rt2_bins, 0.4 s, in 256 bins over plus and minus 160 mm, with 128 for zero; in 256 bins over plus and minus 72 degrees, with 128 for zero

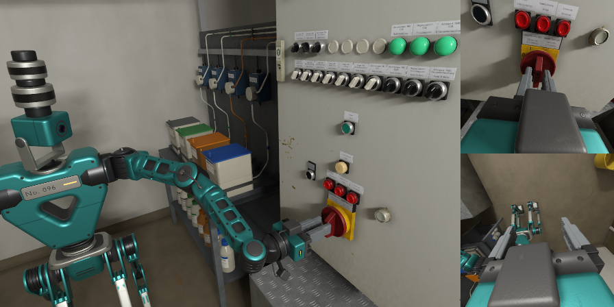R 381 -226 1274, 0 0 -100, 0 -100 0, 94. L 587 631 1010, 0 100 0, 100 0 -4, 24. Camera 1048 181 1489, -84 38 -38, 44 89 -9

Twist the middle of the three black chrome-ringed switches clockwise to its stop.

0 128 128 128 128 128 128 0 115 115 172 122 120 132 190
